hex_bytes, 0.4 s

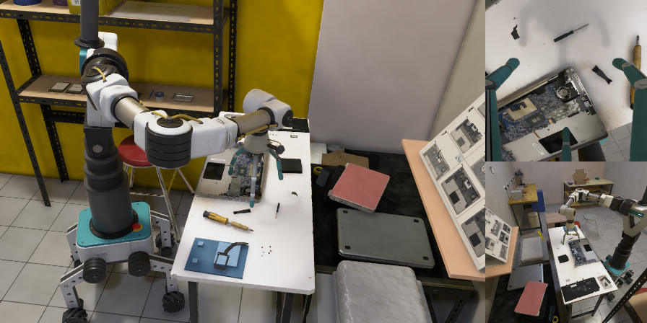R 71 872 1070, 0 100 0, -91 0 -41, 175, tips 0 -96 199, 83 48 199, -83 48 199. Camera 1668, 2 59 81, 100 -4 0

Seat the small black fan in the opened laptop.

A496B89067FB8088C5000800800800800800800800800800
